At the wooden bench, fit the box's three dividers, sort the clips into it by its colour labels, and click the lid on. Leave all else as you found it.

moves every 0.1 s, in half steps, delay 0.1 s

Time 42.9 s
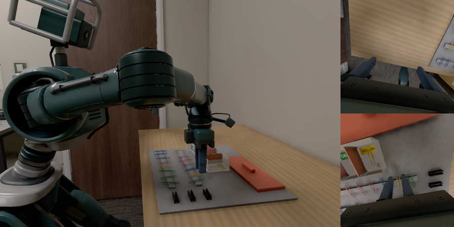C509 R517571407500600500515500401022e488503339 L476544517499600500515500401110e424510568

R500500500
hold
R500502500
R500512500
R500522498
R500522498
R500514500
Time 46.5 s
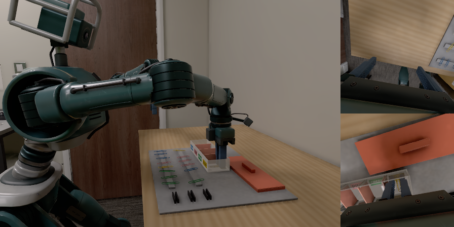C509 R536574424500600500514500401015e497506360 L476544517499600500515500401110e424510568

R500476500500496500500
R496452502500494500507
R471438508500490500500
R443440515500488500500
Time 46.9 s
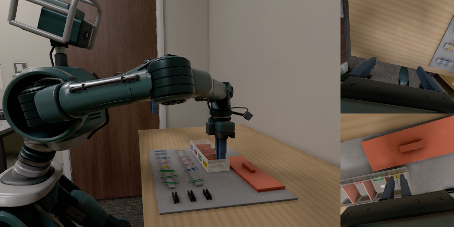C509 R535568424500600500517500402020e497503360 L476544517499600500515501401110e424510568

R418468521500488500500e489472485
R410500523500490500500e493482489
R426530518500492502500
R455548510500496502500
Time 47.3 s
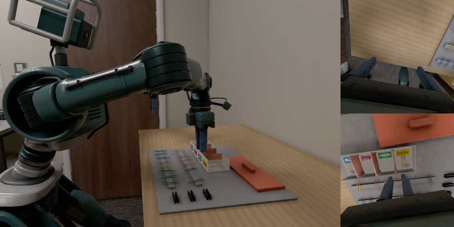C509 R518563428501600500526499403022e495498357 L476544517499600500515500401110e424510568

R480544504
R494526501
R500514500
R500510500500498500500
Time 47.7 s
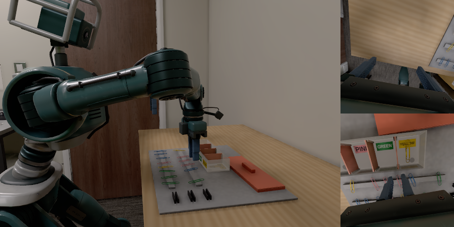C509 R514570429500600500527500404022e496501358 L476544517499600500515500401110e424510568

hold
hold
hold
R502506500500486500500
R504512502500474500500
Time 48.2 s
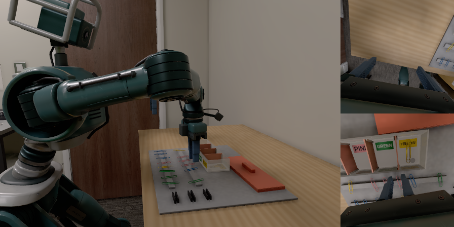C509 R514571429500600500527500404022e496501358 L476544517499600500515500401110e424510568

R504516502500480500500
R502514502
R500512500
R500510500
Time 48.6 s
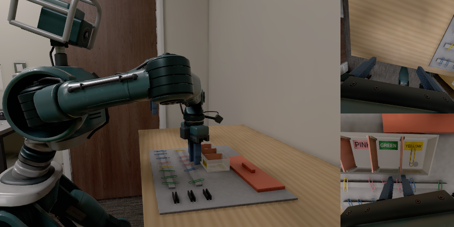C509 R515574429500600500539500408022e496503358 L476544517499600500515500401110e424510568

hold
hold
R500500500500500500486
hold
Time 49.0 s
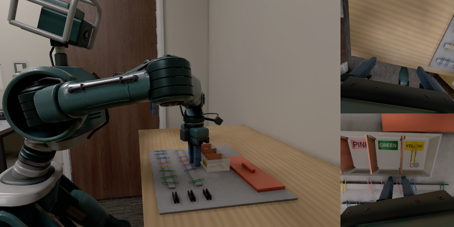C509 R515575429500600500539500408022e497504358 L476544517499600500515500401110e424510568

hold
hold
R500496500
R500474500500504500500
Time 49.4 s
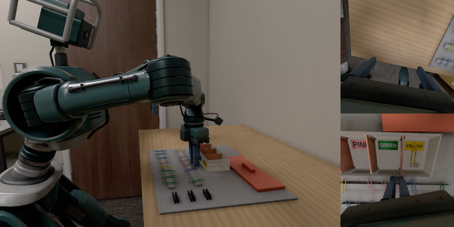C509 R515575429500600500539500408010e497504358 L476544517499600500515500401110e424510568

R500448500500508500500
R503420506500514500500
R511410517500518500500e493454515
R533430543500518500500e502464546
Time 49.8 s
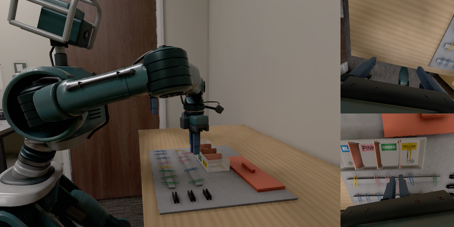C509 R516563430500600500532500405010e496500358 L476544517499600500515501401110e424510568

R552460569500518500500e512484577
R563486584500518500500e516502598
R561506583500516500500e512512601
R547540564500512500500
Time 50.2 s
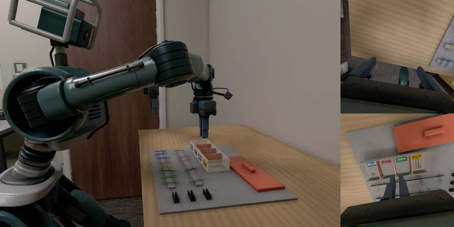C509 R526555444500600500520500402010e497495372 L476544517499600500515501401110e424510568

R533572541500508498500
R518586520
R507578507
R500554500
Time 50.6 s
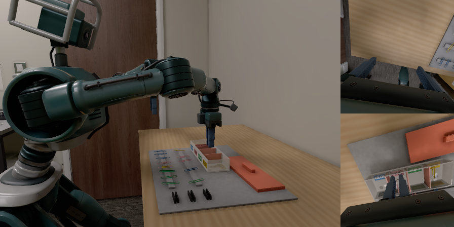C509 R532569452500600500515500401010e499502385 L476544517499600500515501401110e425510568

R500530498
R500512500
hold
hold
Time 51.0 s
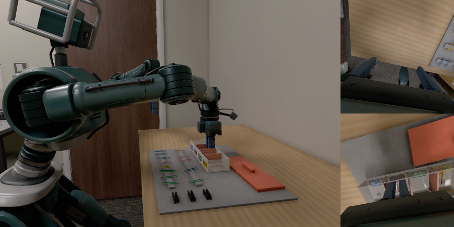C509 R532575452500600500515500401010e500506385 L476544517499600500515501401110e424510568

hold
R500500500500500500505
hold
hold
hold
